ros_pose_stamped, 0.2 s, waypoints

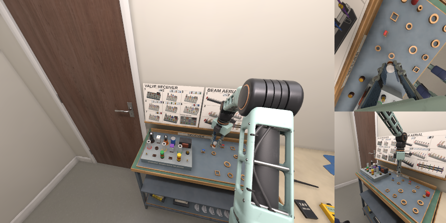R 571 -74 123, 0 0 -100, -71 -71 0, 22. Base. Camera 7 151 714, 82 15 -55, 18 -98 0
pose: {position: {x: 0.5709, y: -0.0740, z: 0.1232}, orientation: {x: -0.924, y: 0.383, z: -0.002, w: 0.001}}
gripper: {position: 0.0220}
base: {forward: 0.0000, left: 0.0000, turn_left: 0.000}

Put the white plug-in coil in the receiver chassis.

pose: {position: {x: 0.5648, y: -0.0361, z: 0.1488}, orientation: {x: -0.924, y: 0.383, z: 0.000, w: 0.001}}
gripper: {position: 0.0130}
base: {forward: -0.0001, left: -0.0001, turn_left: 0.000}
